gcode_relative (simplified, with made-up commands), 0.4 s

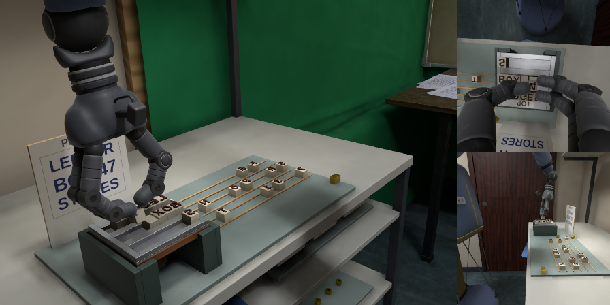R 652 95 124, -17 -8 -98, -13 99 -6, 9, tips 0 -17 159, 15 14 160, -15 14 161. Base. Camera 125 316 421, 74 -56 -37, -62 -79 -5

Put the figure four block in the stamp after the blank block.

G91 G1 X-0.7 Y0.6 Z-6.1 A0.0 B0.0 C0.0 S0.0
